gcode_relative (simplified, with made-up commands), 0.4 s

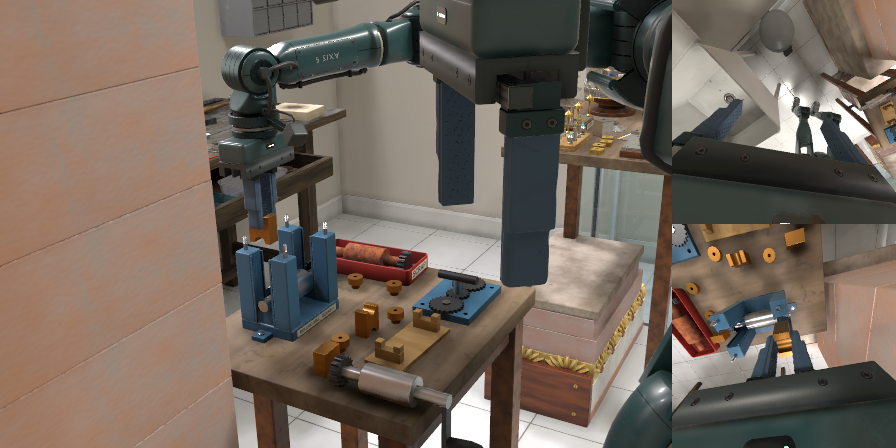R 569 -296 185, 0 0 -100, 63 77 0, 20. L 455 382 414, 0 0 -100, 0 -100 0, 110. Base. Camera 577 769 561, -10 -93 -35, -99 12 -4

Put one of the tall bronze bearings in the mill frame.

T1 G91 G1 X1.6 Y-0.1 Z-11.4 A0.0 B0.0 C0.0 S0.3
